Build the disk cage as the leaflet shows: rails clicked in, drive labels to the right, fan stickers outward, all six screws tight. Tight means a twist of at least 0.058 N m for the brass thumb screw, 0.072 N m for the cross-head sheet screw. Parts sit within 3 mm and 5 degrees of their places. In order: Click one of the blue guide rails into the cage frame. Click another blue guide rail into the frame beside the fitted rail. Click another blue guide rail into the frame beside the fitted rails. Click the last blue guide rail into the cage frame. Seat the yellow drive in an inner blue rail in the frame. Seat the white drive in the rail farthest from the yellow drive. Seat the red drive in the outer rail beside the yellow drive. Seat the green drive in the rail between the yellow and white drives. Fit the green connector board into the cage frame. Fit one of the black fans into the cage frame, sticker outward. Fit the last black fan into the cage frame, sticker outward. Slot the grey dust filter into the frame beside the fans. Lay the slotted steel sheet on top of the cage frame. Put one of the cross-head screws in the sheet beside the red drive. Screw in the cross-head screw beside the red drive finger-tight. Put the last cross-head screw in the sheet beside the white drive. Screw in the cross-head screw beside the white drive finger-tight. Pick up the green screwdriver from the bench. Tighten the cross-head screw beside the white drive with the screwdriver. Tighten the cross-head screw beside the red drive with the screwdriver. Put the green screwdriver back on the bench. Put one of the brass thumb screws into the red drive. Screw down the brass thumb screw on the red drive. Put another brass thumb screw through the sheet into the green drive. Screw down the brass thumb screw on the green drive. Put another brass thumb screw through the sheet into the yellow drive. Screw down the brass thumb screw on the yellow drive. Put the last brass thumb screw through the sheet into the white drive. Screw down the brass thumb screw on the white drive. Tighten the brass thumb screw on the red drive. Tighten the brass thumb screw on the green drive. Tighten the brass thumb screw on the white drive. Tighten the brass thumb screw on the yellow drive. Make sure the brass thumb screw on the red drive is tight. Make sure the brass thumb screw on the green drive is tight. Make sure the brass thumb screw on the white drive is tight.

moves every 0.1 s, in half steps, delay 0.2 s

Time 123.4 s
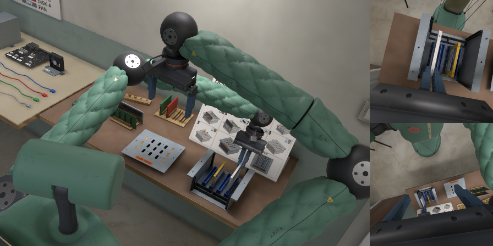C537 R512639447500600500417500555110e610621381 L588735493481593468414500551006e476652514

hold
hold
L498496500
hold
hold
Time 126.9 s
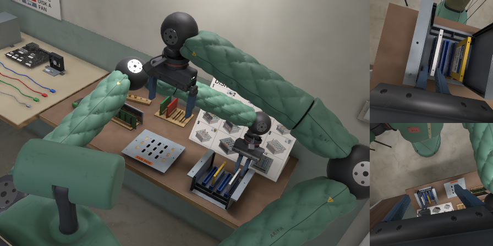C537 R512639447500600500417500555110e610621381 L589743493481593468414500551018e477656515

hold
hold
L498462498e507490491
L496426501e500474488
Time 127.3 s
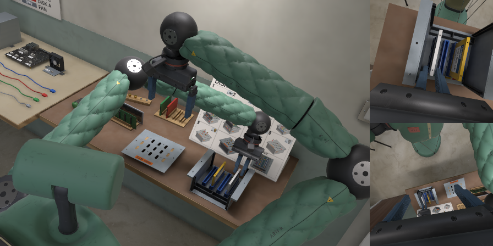C537 R512639447500600500417500555110e610621381 L588743493481593468414500551018e477656515

L486404516e487472494
L471402537502500498500e474474502
L454424568505498495500e455478513
L441460590509498495500e445488522
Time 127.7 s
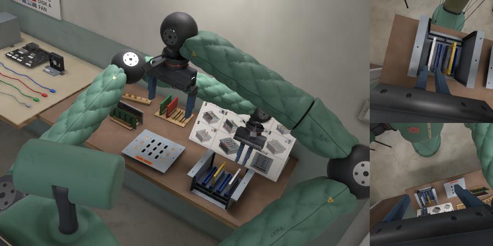C537 R512639447500600500417500555110e610621381 L586724497482593469414500551018e471647514

L435482603511498494500e441498527
L433492605511498494500e442506529
L431498605509498495500e442512529
L429496606509498495500e443512527
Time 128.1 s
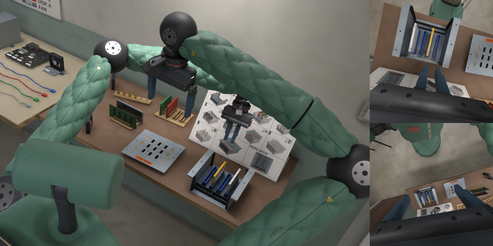C537 R511639447500600500417500555110e610621381 L572719519487596475413501549018e455643519

L429496604512498496500e447514524
L431496604512498496500e451516522
L433498603509498495500e455518521
L431498605509498495500e454520519
